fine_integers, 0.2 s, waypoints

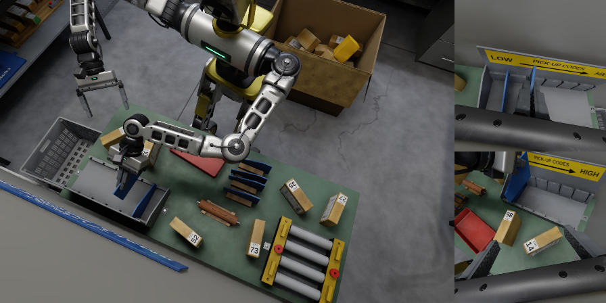R 442 -210 222, 44 52 -73, 77 -64 0, 110. L 608 -19 173, 73 8 -68, 11 -99 0, 3. Base. Camera 627 361 987, -34 -19 -92, -56 83 4
44222,-20994,22230,-24183,-11301,-9551,11000,60836,-1885,17341,-28374,-1580,-12310,312,0,0,0

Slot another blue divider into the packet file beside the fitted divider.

44205,-20989,22228,-24173,-11300,-9555,11000,62353,-2076,15441,-28060,-2547,-12173,0,2,-4,-2
